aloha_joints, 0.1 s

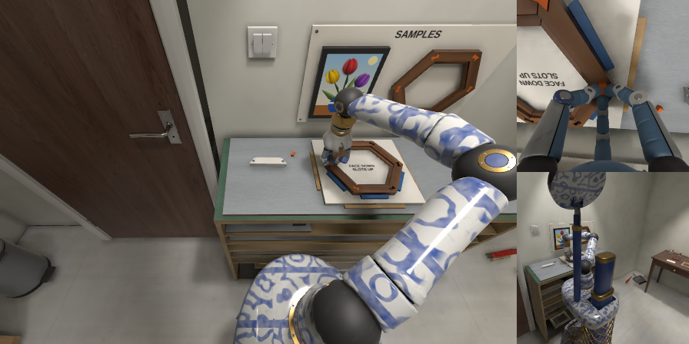R joints 59 58 79 98 -65 76 -26, 541 -109 66, 5 -8 -100, 51 86 -4, 5, tips 0 -11 146, 9 5 146, -8 5 146. Torso joints 504. Base. Head 0 52. Camera 16 151 662, 62 0 -78, 0 -100 0
[1.030, 1.018, 1.374, 1.707, -1.131, 1.331, -0.456, 0.03, 0.000, -0.011, 0.146, 0.009, 0.005, 0.146, -0.008, 0.005, 0.146, 0.504, 0.000, 0.000, 0.000, -0.001, 0.900]

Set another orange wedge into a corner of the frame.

[1.013, 1.054, 1.370, 1.631, -1.079, 1.381, -0.519, 0.00, 0.000, -0.005, 0.143, 0.002, -0.001, 0.142, -0.003, 0.001, 0.143, 0.504, 0.000, 0.000, 0.000, -0.003, 0.900]
